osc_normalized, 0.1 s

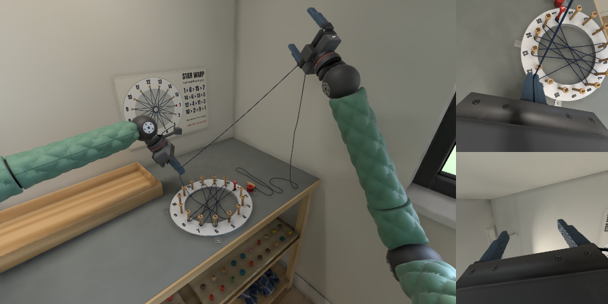R 866 -297 560, 77 28 57, 54 19 -82, 100. L 871 99 94, 3 -50 -86, -100 -6 0, 0. Base. Head -6 28. Camera 156 -9 549, 88 -9 -47, -10 -100 0

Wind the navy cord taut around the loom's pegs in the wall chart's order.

[-0.041, -0.021, -0.009, 0.000, 0.000, 0.000, -0.81, 0.032, -0.055, -0.032, 0.000, 0.000, 0.000, 1.00, 0.000, 0.000, 0.000, 0.000, 0.000]
